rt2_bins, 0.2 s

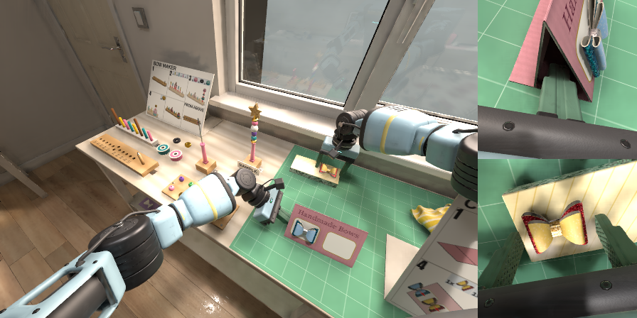R 639 -408 807, 2 -1 -100, 58 81 1, 78. L 452 -204 778, -41 -73 -55, -87 49 -1, 0. Base. Camera 194 -8 1316, 72 -8 -69, -11 -99 0

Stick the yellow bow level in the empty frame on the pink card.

0 128 129 127 128 128 128 74 128 128 128 128 128 128 255 128 128 128
